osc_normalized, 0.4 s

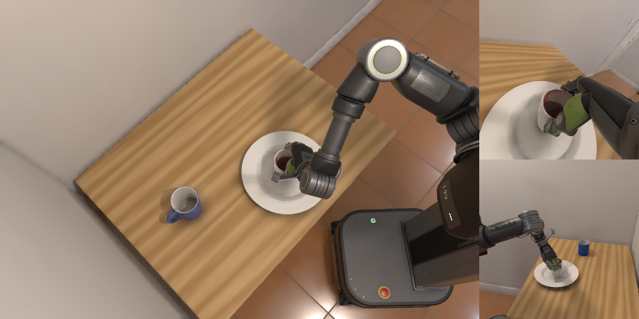R 461 -184 91, 34 -8 -94, -23 -97 0, 69, tips 15 8 113, 25 95 111, 6 91 115, -11 91 111, -28 89 95. Camera 550 228 1106, 4 -39 -92, -100 2 -5

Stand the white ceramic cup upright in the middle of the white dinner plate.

[0.000, 0.000, 0.000, 0.000, 0.000, 0.000, -0.76, -0.008, -0.055, -0.001, 0.001, 0.026, -0.003, 0.000, 0.032, 0.000, 0.000, 0.024, 0.000, 0.001, 0.006, -0.002]
